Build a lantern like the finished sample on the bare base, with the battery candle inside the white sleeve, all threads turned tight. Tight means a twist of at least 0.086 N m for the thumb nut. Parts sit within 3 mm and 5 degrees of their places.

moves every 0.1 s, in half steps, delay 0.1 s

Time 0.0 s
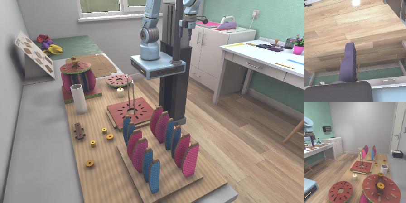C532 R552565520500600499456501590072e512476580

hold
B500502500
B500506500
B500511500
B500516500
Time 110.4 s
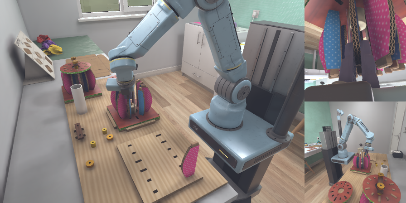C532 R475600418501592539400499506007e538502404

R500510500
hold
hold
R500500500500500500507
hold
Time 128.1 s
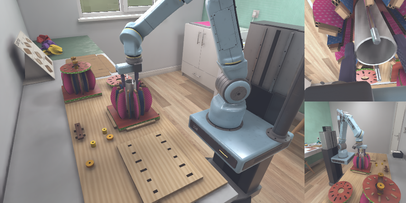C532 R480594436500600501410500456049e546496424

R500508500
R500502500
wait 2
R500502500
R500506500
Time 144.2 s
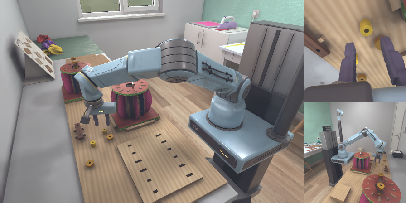C532 R444620398499600501599501511033e515543367

R504538504
R504548506
R504542504
R504526502500500500492
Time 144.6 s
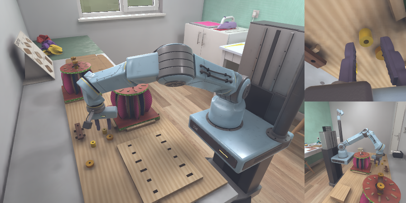C532 R445629399499600501599500511033e513547366

R506510500
R508504501500500500483
R506500500
R504498500
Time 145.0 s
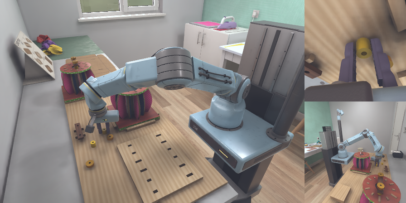C532 R446631399499600501599501511018e513547365

R502490500
R500476500500500500497
R500448500
R500420500
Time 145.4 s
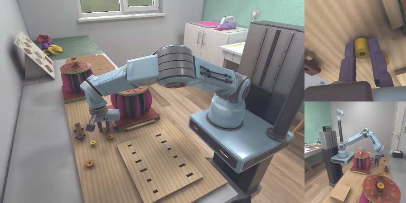C532 R446627399500600501599500511018e515543366

R500402500e525452512
R502396504e525452514
R509394517
R520398537
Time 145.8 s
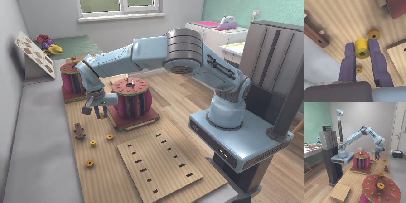C532 R447605400499600501599501511018e521532370

R536396566
R550402589
R559418606
R559442606e533446554
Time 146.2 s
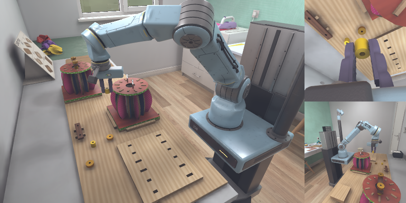C532 R456583416499600501599501511018e529516382

R558468602e523462548
R552490592e513472541
R534500562e506484528
R518500533e503492514
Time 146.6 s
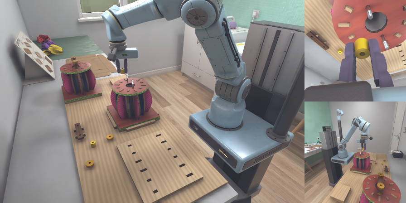C532 R468577438499600500599501511018e533509391

R507500512
hold
hold
hold
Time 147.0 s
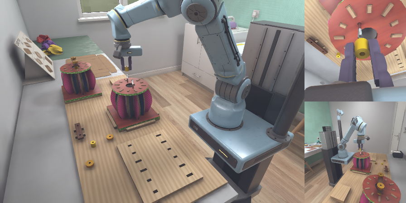C532 R469577440500600501599500511018e533509391

R500502500
R498504500
R498506500
R500508500
R500510500
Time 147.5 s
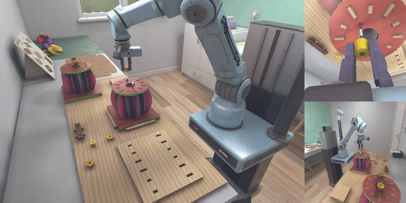C532 R469578440500600501599500511018e532509391

R500512500
R500512500
R500510500
R500510500
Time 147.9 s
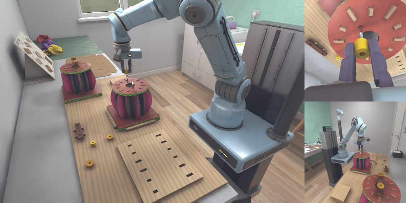C532 R469581440500600501599500511018e531510391

R500510500
R500510500
R500510500
R500510500
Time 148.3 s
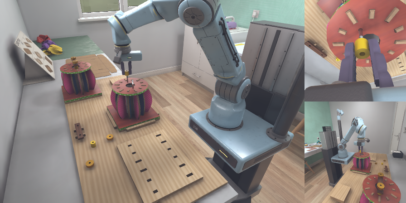C532 R469583440500600501599500511018e531510391

R500512500
R500512500
R500510500
R500508500
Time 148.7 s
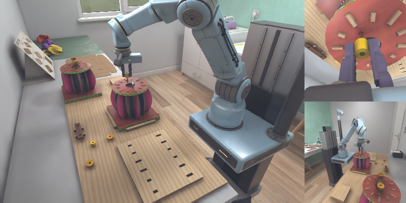C532 R469585440500600501599500511018e530511390

R500506500
hold
R500502500
R500502500
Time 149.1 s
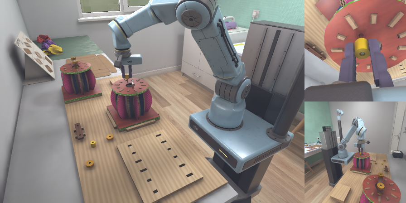C532 R469586440500600501599500511018e529512390

R500502500
R500502500
R500504500
hold
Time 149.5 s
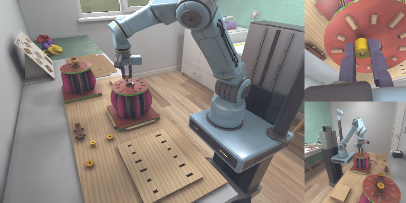C532 R469587440500600501599500511018e529512390

R500502500
R500502500
hold
hold
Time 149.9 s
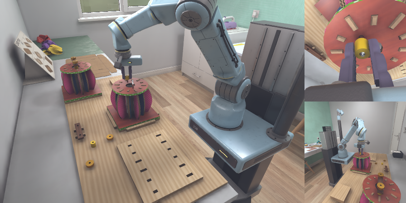C532 R469587440500600501599500511018e529512390

hold
R500508500
R500514500
R500518500
R500516500500500500508
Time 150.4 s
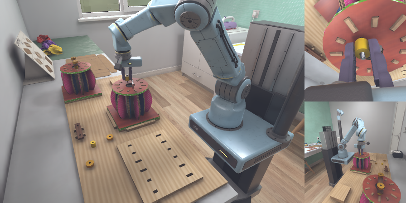C532 R469590440500600501599500511018e528513390

hold
R500502500
hold
hold
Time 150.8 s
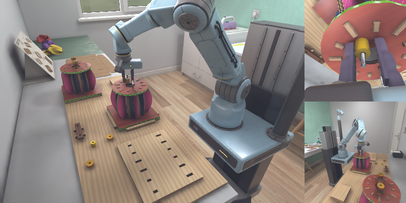C532 R469591440500600501599500511026e527513390

R496498498
R494494498
R496488500
R500476502
R500452500
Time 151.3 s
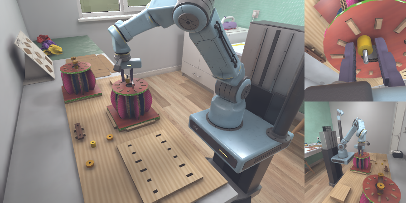C532 R468589440500600501599500511026e528512390

R498432496e524482506
R491432481
R480450461
R464488434
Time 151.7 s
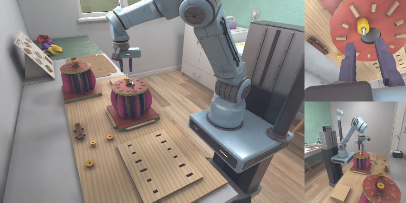C532 R467576437499600501599500511026e533509390

R452528409500500500503
R445564394
R446582396500500500505
R446592396e462572435
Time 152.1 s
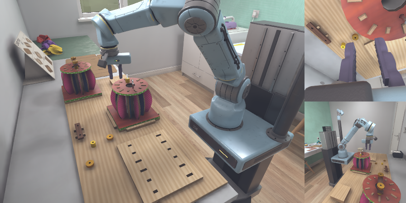C532 R456584417500600501599500511026e527519379

R445596392498500502507e462580437
R445596392
R446596396
R452590409
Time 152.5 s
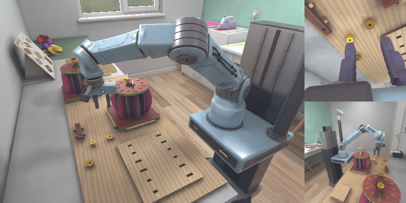C532 R444604394500600500599500511033e519537366

R461582423
R475556454
R489528481
R496510496
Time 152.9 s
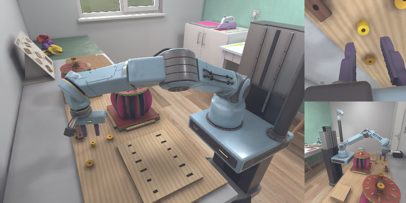C532 R437619379499600500599501511033e515549362

R498504500500500500500
hold
hold
R502506502
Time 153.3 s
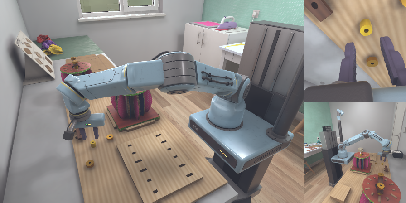C532 R437620379499600500599501511033e514549362

R502518502
R502536504
R504550506
R504542504e495526490
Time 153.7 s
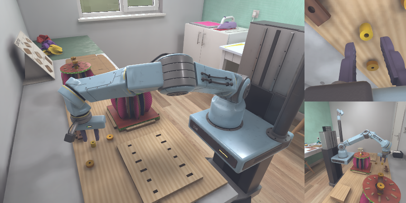C532 R437626380499600500599501511033e513552361

R504524502500500500492
R506512502
R508504501500500500483
hold
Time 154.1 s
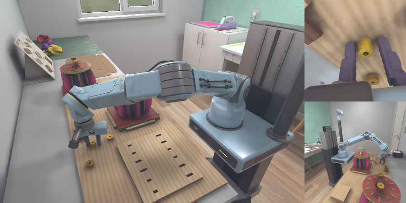C532 R438631381499600500599500511020e513554360

R504496500
R502490502
R502476502500500500497
R506446506500500500497
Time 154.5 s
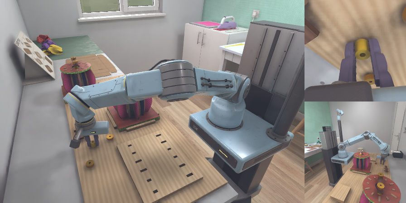C532 R439629381499600500599501511018e514552360

R517418517
R539398547
R560396572
R572392589e556402534
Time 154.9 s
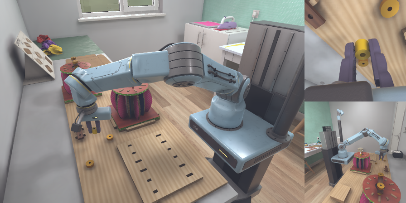C532 R445611388499600500599501511018e522535365

R580392595e562406540
R584392600
R582398599
R578420595
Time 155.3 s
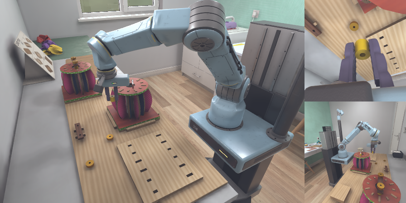C532 R463587409499600500599501511018e536514376

R571446587
R548474559
R528490534
R509500513
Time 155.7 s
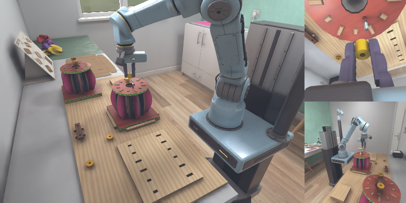C532 R476577424499600500599501511018e544506384

hold
hold
R500500500
hold
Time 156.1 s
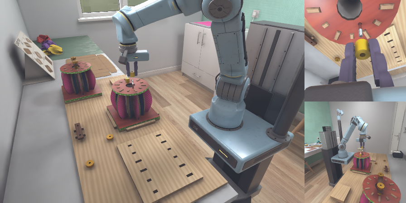C532 R477577426499600500599501511018e544506384

R500502500
R500504502
R500506502
R500510500
R498512500
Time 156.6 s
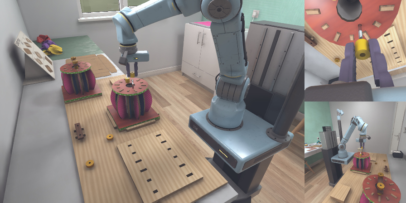C532 R477579426500600500599500511018e544506384

R498510500
R500510500
R500510498e495506492
R500512500e493506492
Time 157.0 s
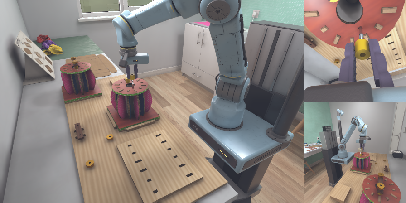C532 R476581426499600500599501511018e542507383

R500512500e494504496
R500510500e496504498
R500510500
R500510500
